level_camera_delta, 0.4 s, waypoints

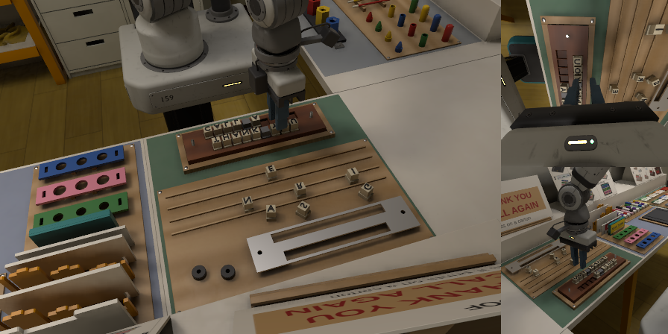R 20 480 532, 0 100 0, 37 0 -93, 20. Camera 1349, -5 75 66, 100 6 0

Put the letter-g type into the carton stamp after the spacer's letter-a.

R609504395500465500500
